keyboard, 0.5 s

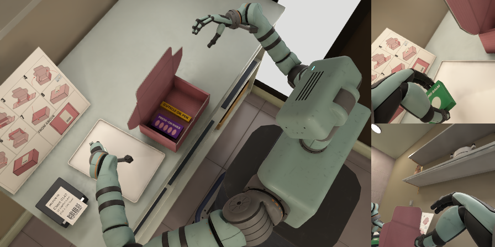R 83 1074 773, -62 38 -69, -68 -70 22, 60, tips 13 3 105, 18 76 106, 4 76 105. L -254 1252 411, -1 100 0, 54 0 -84, 50, tips 13 -8 104, 18 -70 105, 4 -71 105. Base. Camera 2162, 2 92 39, 100 -2 0

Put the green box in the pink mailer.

R> d1 x1 L> d150 r34 w35 q12 x15
